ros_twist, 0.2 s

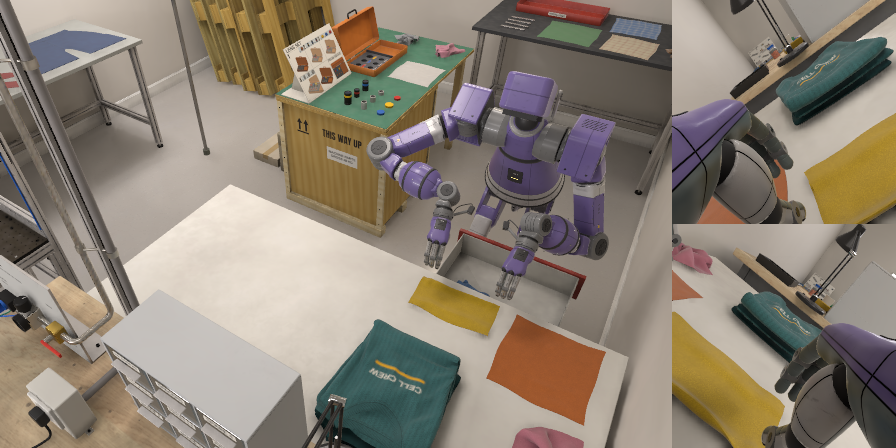R 470 -85 891, 34 7 -94, 91 22 35, 34, tips 15 22 124, 21 71 126, 4 72 125, -13 72 122. L 477 133 896, 35 1 -94, -94 -1 -35, 33, tips 15 -23 125, 21 -71 126, 4 -71 125, -13 -71 122. Base. Camera 1580 289 2067, -62 -42 -67, -55 83 -2

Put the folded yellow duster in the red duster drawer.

right_twist: {linear: {x: 0.028, y: 0.044, z: 0.034}, angular: {x: -0.07, y: 0.26, z: 0.64}}
right_gripper: {position: 0.037}
right_thumb: {thumb_x: 0.000, thumb_y: -0.010, thumb_z: 0.000}
right_index: {index_x: 0.000, index_y: 0.012, index_z: 0.000}
right_middle: {middle_x: 0.000, middle_y: 0.005, middle_z: 0.000}
right_ring: {ring_x: 0.000, ring_y: 0.009, ring_z: 0.000}
left_twist: {linear: {x: 0.105, y: 0.127, z: 0.046}, angular: {x: -0.03, y: 0.26, z: -0.04}}
left_gripper: {position: 0.036}
left_thumb: {thumb_x: 0.000, thumb_y: 0.006, thumb_z: 0.000}
left_index: {index_x: 0.000, index_y: -0.007, index_z: -0.002}
left_middle: {middle_x: 0.000, middle_y: -0.007, middle_z: 0.000}
left_ring: {ring_x: 0.000, ring_y: -0.007, ring_z: 0.000}
cmd_vel: {linear: {x: 0.000, y: 0.000}, angular: {z: 0.00}}
